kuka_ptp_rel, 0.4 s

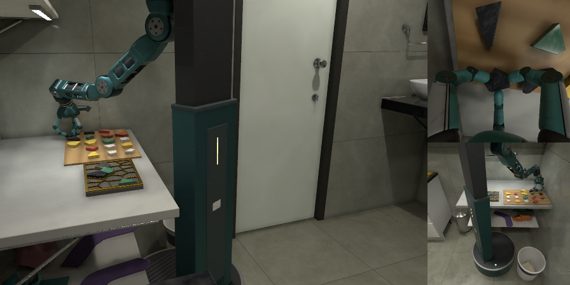R joints -18 43 49 -38 -77 -108, 621 104 17, 0 0 -100, -64 77 0, 37, tips 0 -27 137, 23 13 137, -23 13 138. Torso joints 668. Base. Camera -887 925 470, 59 -75 -29, -78 -62 1

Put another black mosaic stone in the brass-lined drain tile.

PTP_REL {A1 -0.12, A2 -0.29, A3 2.84, A4 0.19, A5 -2.38, A6 -1.07}
GRIP(22.0)
SET_thumb({thumb_x 0.0, thumb_y 2.4, thumb_z -2.0})
SET_index({index_x -2.8, index_y -1.9, index_z -3.2})
SET_middle({middle_x 3.8, middle_y -1.6, middle_z -3.1})
